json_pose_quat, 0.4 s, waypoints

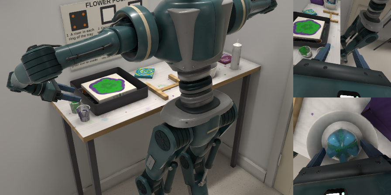R 334 -393 39, 8 8 -99, 73 -68 1, 110. L 228 383 190, -11 -86 -49, -99 13 -1, 72. Base. Camera -763 720 758, 71 -48 -51, -57 -82 -3
{"right": {"position": [0.334, -0.393, 0.039], "rotation": [0.019, -0.916, -0.397, -0.054], "gripper": 0.110}, "left": {"position": [0.228, 0.383, 0.190], "rotation": [0.376, 0.568, -0.652, 0.333], "gripper": 0.072}, "base": [0.000, 0.000, 0.000]}

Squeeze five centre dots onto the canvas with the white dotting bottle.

{"right": {"position": [0.334, -0.393, 0.052], "rotation": [0.021, -0.916, -0.397, -0.050]}, "left": {"rotation": [0.377, 0.567, -0.652, 0.334]}}
